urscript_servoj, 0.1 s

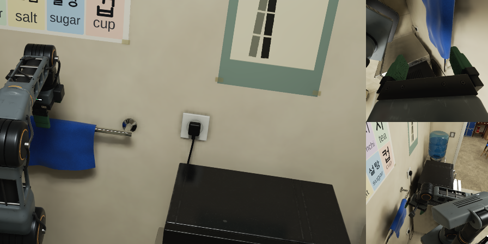R joints -51 -28 110 -2 77 -84, 244 213 1262, 26 26 -93, 66 66 37, 94. Torso joints 495. Camera -411 -1081 1874, 62 68 -39, 77 -63 11
servoj([-0.8842, -0.4940, 1.9188, -0.0406, 1.3385, -1.4715])
rq_move(0)
set_torso([0.495])

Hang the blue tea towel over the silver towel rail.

halt
